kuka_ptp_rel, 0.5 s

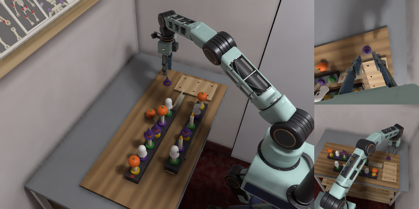R joints 11 60 -24 48 21 76 -37, 652 -239 116, -1 0 -100, 13 -99 0, 42. Torso joints 285. Base. Camera 90 715 1035, 38 -57 -73, -84 -54 -1

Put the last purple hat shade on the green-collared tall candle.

PTP_REL {A1 0.25, A2 1.26, A3 0.34, A4 -0.29, A5 0.11, A6 -1.00, A7 -0.01}
